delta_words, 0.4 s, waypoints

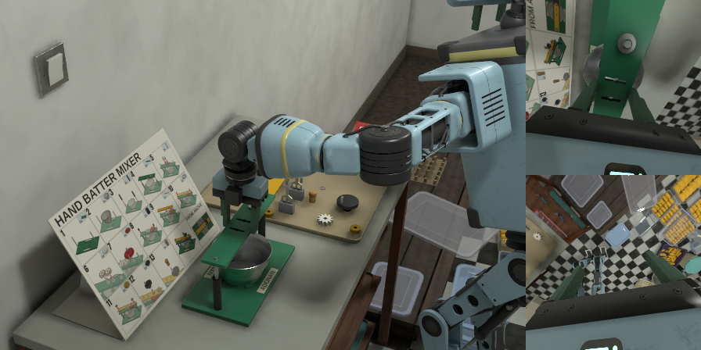R 675 721 2006, 0 100 0, 77 0 64, 110. L -45 911 1240, -1 100 0, 93 1 -38, 56. Base. Camera 1067, 0 53 85, 100 -1 0

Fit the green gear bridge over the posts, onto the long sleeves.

R right 0 L down 8 close 9 B500500500
